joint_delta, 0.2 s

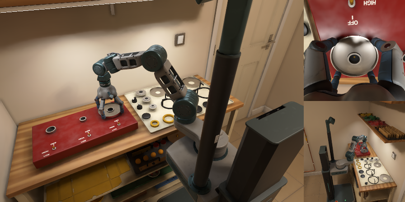R joints -14 -30 28 84 0 68 -1, 533 342 84, 0 0 -100, 71 71 0, 132, tips 0 -75 158, 75 0 159, 0 75 159, -75 0 159. Torso joints 553. Base. Camera -333 493 711, 74 -36 -57, -46 -89 -3

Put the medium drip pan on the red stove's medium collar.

R501499504505500491500485t500548494i426503482m500426482r574503482 B500500500
